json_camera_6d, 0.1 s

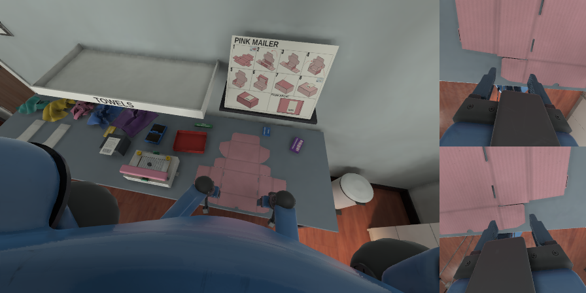R 236 294 826, -4 39 92, 99 15 -2, 70. L -44 247 853, 8 42 91, 97 18 -17, 70. Base. Head 10 60. Camera 916, 0 -50 -87
{"right": {"position": [0.236, 0.294, 0.826], "rotation": [0.142, -0.908, 0.395, 0.989, 0.147, -0.018], "gripper": 0.070}, "left": {"position": [-0.044, 0.247, 0.853], "rotation": [0.230, -0.892, 0.388, 0.970, 0.177, -0.169], "gripper": 0.070}, "base": [0.000, 0.000, 0.000], "head": [0.174, 1.048]}

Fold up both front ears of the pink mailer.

{"right": {"position": [0.236, 0.306, 0.850], "rotation": [0.139, -0.875, 0.464, 0.989, 0.148, -0.016], "gripper": 0.070}, "left": {"position": [-0.044, 0.261, 0.877], "rotation": [0.235, -0.859, 0.455, 0.969, 0.173, -0.174], "gripper": 0.070}, "base": [0.000, 0.000, 0.000], "head": [0.173, 1.048]}
